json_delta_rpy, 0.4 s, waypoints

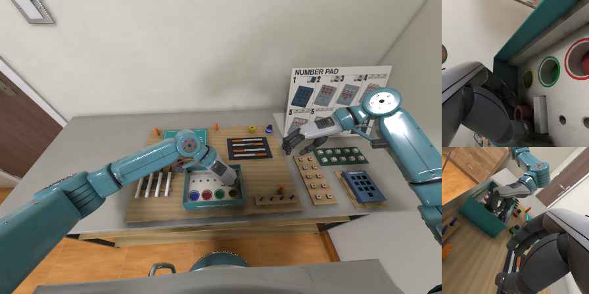R 433 -266 951, 1 20 -98, 8 98 20, 36, tips 15 21 124, 24 72 125, 7 72 126. L 401 -60 847, 30 -37 -88, 75 67 -2, 11, tips 14 -30 124, 16 -66 125, 6 -44 63. Base. Camera 146 -5 1351, 62 -4 -78, -6 -100 0

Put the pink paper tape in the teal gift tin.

{"right": {"position": {"x": 0.1, "y": 0.0, "z": 0.0}, "thumb": {"thumb_x": 0.1, "thumb_y": -0.2, "thumb_z": 0.0}, "index": {"index_x": 0.1, "index_y": 0.2, "index_z": 0.0}, "middle": {"middle_x": 0.0, "middle_y": -0.6, "middle_z": 0.1}}, "left": {"position": {"x": 0.3, "y": 0.1, "z": -0.7}, "rotation": {"roll": 0.0, "pitch": 0.1, "yaw": 0.0}, "grip": 0.15, "thumb": {"thumb_x": 0.0, "thumb_y": 2.0, "thumb_z": 0.0}, "index": {"index_x": -0.2, "index_y": -3.3, "index_z": 0.1}, "middle": {"middle_x": 0.0, "middle_y": -0.1, "middle_z": 0.0}}}
